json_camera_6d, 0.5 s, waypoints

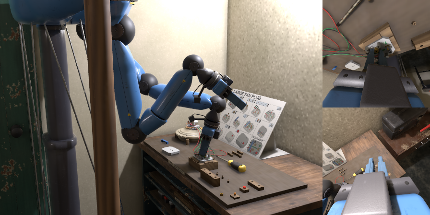R 285 -11 1304, 78 61 13, -1 23 -97, 14. L 185 192 1598, -22 92 31, -35 22 -91, 15. Base. Camera 638, -2 -97 -23
{"right": {"position": [0.285, -0.011, 1.304], "rotation": [0.628, -0.756, -0.185, -0.013, 0.227, -0.974], "gripper": 0.014}, "left": {"position": [0.185, 0.192, 1.598], "rotation": [0.909, 0.311, -0.276, -0.351, 0.220, -0.910], "gripper": 0.015}, "base": [0.000, 0.000, 0.000]}

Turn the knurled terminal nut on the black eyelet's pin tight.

{"right": {"position": [0.285, -0.011, 1.304], "rotation": [0.627, -0.757, -0.185, -0.013, 0.227, -0.974], "gripper": 0.014}, "left": {"position": [0.184, 0.192, 1.594], "rotation": [0.920, 0.173, 0.350, 0.313, 0.211, -0.926], "gripper": 0.007}, "base": [0.000, 0.000, 0.000]}
